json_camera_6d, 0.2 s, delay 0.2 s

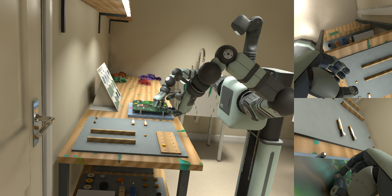R 73 75 1595, -12 97 22, -69 8 -72, 2, tips 15 28 90, 16 47 92, 6 38 53, -9 36 47. L 79 21 906, -62 -1 78, -6 -100 -6, 25, tips 12 -21 105, 18 -58 106, 4 -58 106, -10 -58 102. Base. Camera 500, 9 -97 -24
{"right": {"position": [0.073, 0.075, 1.595], "rotation": [0.716, 0.238, -0.656, -0.687, 0.078, -0.722], "gripper": 0.002, "thumb": [0.015, 0.028, 0.090], "index": [0.016, 0.047, 0.092], "middle": [0.006, 0.038, 0.053], "ring": [-0.009, 0.036, 0.047]}, "left": {"position": [0.079, 0.021, 0.906], "rotation": [-0.778, 0.085, -0.622, -0.063, -0.996, -0.057], "gripper": 0.025, "thumb": [0.012, -0.021, 0.105], "index": [0.018, -0.058, 0.106], "middle": [0.004, -0.058, 0.106], "ring": [-0.010, -0.058, 0.102]}, "base": [0.000, 0.000, 0.000]}

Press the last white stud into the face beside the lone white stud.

{"right": {"position": [0.074, 0.067, 1.591], "rotation": [0.716, 0.237, -0.657, -0.687, 0.076, -0.722], "gripper": 0.003, "thumb": [0.015, 0.027, 0.090], "index": [0.016, 0.048, 0.092], "middle": [0.006, 0.037, 0.053], "ring": [-0.009, 0.036, 0.047]}, "left": {"position": [0.079, 0.021, 0.905], "rotation": [-0.778, 0.086, -0.622, -0.063, -0.996, -0.058], "gripper": 0.025, "thumb": [0.012, -0.020, 0.105], "index": [0.018, -0.058, 0.106], "middle": [0.004, -0.058, 0.106], "ring": [-0.010, -0.058, 0.102]}, "base": [0.000, 0.000, 0.000]}
